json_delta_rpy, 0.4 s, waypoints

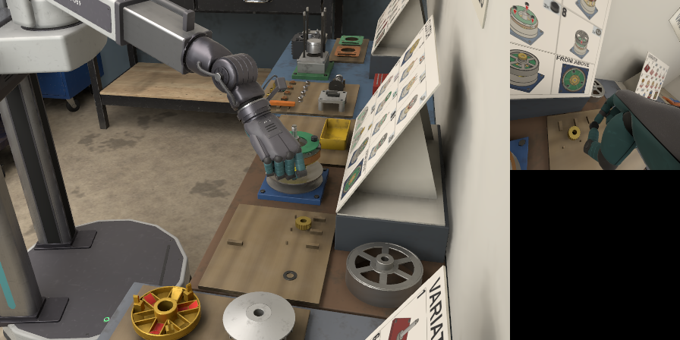R 621 -493 115, 15 4 -99, 51 -86 4, 0, tips 18 35 104, 19 60 104, 7 32 74, -8 28 68, -16 30 58. Base. Camera 572 -1400 660, -2 87 -50, 100 0 -4

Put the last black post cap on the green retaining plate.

{"arm": {"position": {"x": -16.4, "y": 105.8, "z": 32.0}, "rotation": {"roll": 0.5, "pitch": 0.1, "yaw": -27.4}, "thumb": {"thumb_x": 0.1, "thumb_y": 4.8, "thumb_z": -3.1}, "index": {"index_x": 1.0, "index_y": -6.6, "index_z": -3.3}, "middle": {"middle_x": 0.0, "middle_y": 0.0, "middle_z": -3.0}, "ring": {"ring_x": 0.0, "ring_y": 0.0, "ring_z": -4.0}, "little": {"little_x": 0.1, "little_y": 0.8, "little_z": -0.9}}}
